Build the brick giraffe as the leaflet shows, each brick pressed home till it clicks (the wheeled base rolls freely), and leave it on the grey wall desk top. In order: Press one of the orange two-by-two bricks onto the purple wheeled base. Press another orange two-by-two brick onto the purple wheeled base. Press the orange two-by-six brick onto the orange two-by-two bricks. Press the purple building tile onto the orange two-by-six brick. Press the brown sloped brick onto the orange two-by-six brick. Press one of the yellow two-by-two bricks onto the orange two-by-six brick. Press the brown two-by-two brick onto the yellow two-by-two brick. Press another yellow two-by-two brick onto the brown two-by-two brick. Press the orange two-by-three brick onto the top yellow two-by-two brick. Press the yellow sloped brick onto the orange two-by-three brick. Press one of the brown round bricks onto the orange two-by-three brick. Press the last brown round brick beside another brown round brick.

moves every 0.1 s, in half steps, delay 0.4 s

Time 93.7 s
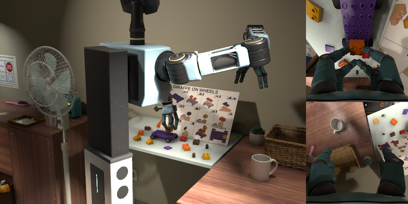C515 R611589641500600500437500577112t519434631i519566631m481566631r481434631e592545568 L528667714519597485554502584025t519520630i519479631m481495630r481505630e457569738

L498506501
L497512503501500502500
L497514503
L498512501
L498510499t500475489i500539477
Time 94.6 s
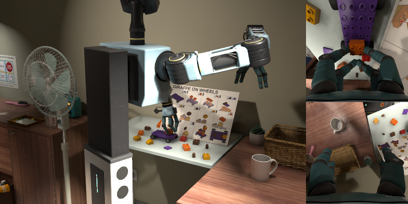C515 R611589641500600500437500577112t519434631i519566631m481566631r481434631e592545568 L528670714518597485554503584025t519520630i519479631m481495630r481505630e458571738

L498524499
hold
hold
L496508501
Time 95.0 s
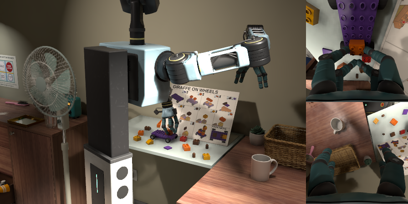C515 R611589641500600500437500577112t519434631i519566631m481566631r481434631e592545568 L528672714518597485554502584025t519520630i519479631m481495630r481505630e459572737

L496500501
L496500501499500498500
L498500499
hold
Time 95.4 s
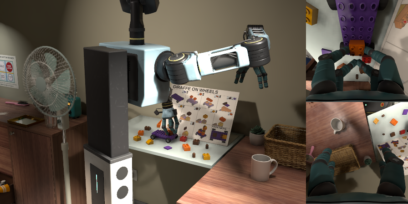C515 R611589641500600500437500577112t519434631i519566631m481566631r481434631e592545568 L528672714518597486554502584024t518520630i519479630m481495630r481505630e460572737

hold
hold
hold
hold
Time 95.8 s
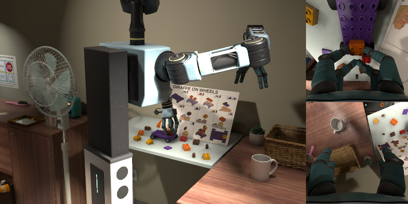C515 R611589641500600500437500577112t519434631i519566631m481566631r481434631e592545568 L528672714518597486554502584025t518520630i519479630m481495630r481505630e459572737

Lt500476489i500537479m500531476r500469476
Lt500488496i500520493m500517491r500483491
Lt500501500i500499500m500499500r500501500
Lt500502500i500498500m500498500r500502500
Lt500504500i500496500m500496500r500504500
Lt500512500i500489500m500482500r500518500
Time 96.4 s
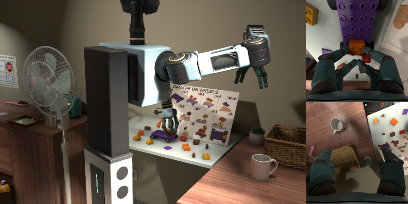C515 R611589641500600500437500577112t519434631i519566631m481566631r481434631e592545568 L528672714519597486554502584025t518520630i519479630m481495630r481505630e459572737

Lt500519501i500484500m500475501r500525501
Lt500514501i500490500m500478501r500522501
Lt500503501i500498500
Lt500496500
Li500502500m500497500r500503500
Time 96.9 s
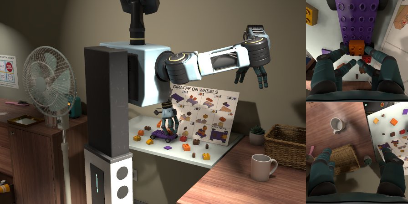C515 R611589641500600500437500577112t519434631i519566631m481566631r481434631e592545568 L528672714519597486554502584036t518526630i519474631m481489630r481511630e459572737

hold
L498494501t500499500
L498488501
L499482498
